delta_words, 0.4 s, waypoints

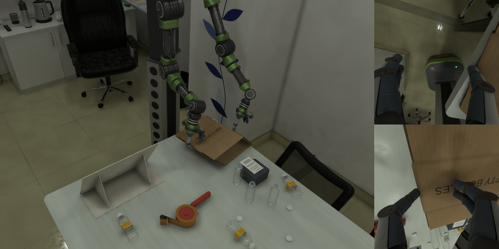R 82 1228 1382, 23 97 11, 65 -24 73, 65, tips 0 -41 145, 12 41 147, -12 41 147. L 393 1367 1714, 1 100 1, -68 1 -73, 126, tips 0 73 146, 12 -74 147, -12 -74 147. Base. Camera 2131, 1 62 78, 100 -2 0

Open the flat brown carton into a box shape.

R right 61 up 31 away 70 tipnear 4 tipright 2 close 17t500511500i500501500m500501500 L left 1 near 1 tipaway 0t500517491i500501500m500500500 B500500500
